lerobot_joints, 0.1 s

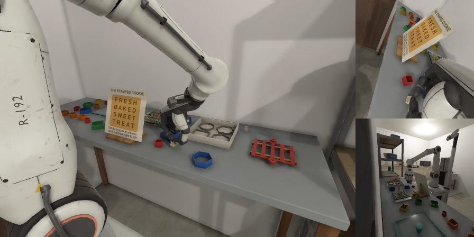R joints 17 -3 126 24 71 -127, 466 17 852, 1 0 -100, 40 92 1, 0, tips 24 50 155, 26 79 157, 9 62 102, -14 57 91, -30 56 82. Torso joints 355. Base. Camera -25 -268 1189, 81 44 -39, 47 -88 -2
{"j1.pos": 17.2, "j2.pos": -3.3, "j3.pos": 125.9, "j4.pos": 24.0, "j5.pos": 71.2, "j6.pos": -126.8, "grip.pos": 0, "thumb_x.pos": 24.5, "thumb_y.pos": 50.0, "thumb_z.pos": 154.8, "index_x.pos": 26.0, "index_y.pos": 79.3, "index_z.pos": 156.7, "middle_x.pos": 8.9, "middle_y.pos": 61.9, "middle_z.pos": 102.0, "ring_x.pos": -14.4, "ring_y.pos": 57.1, "ring_z.pos": 91.1, "little_x.pos": -30.1, "little_y.pos": 55.9, "little_z.pos": 81.9, "t1.pos": 355.0, "forward.pos": 0.0, "left.pos": 0.0, "turn_left.pos": 0.0}

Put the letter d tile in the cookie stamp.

{"j1.pos": 15.0, "j2.pos": -3.2, "j3.pos": 119.3, "j4.pos": 19.4, "j5.pos": 76.6, "j6.pos": -122.3, "grip.pos": 0, "thumb_x.pos": 25.5, "thumb_y.pos": 59.0, "thumb_z.pos": 150.8, "index_x.pos": 27.0, "index_y.pos": 72.7, "index_z.pos": 153.7, "middle_x.pos": 8.9, "middle_y.pos": 61.9, "middle_z.pos": 97.0, "ring_x.pos": -14.4, "ring_y.pos": 57.1, "ring_z.pos": 87.1, "little_x.pos": -29.1, "little_y.pos": 56.9, "little_z.pos": 77.9, "t1.pos": 355.0, "forward.pos": 0.0, "left.pos": -0.1, "turn_left.pos": 0.0}
